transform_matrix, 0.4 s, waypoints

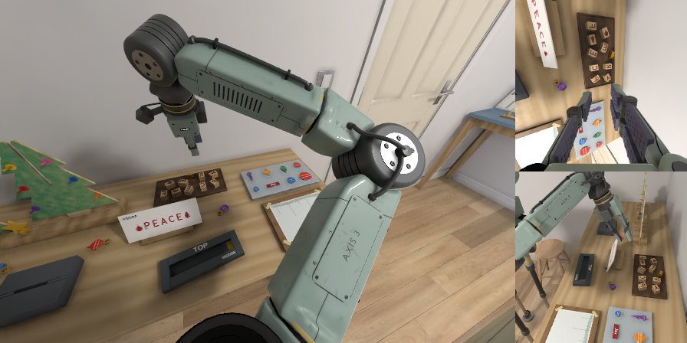R 686 -20 257, 47 -3 -88, 88 -7 47, 29. Base. Camera 235 -31 495, 73 -28 -63, -36 -93 0
matrix: 0.079 0.881 0.466 0.686 0.997 -0.072 -0.032 -0.020 0.006 0.467 -0.884 0.257; gripper: 0.029
base: 0.000 0.000 0.000

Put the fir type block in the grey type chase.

matrix: -0.110 0.976 0.187 0.773 0.994 0.108 0.021 0.065 0.001 0.189 -0.982 0.177
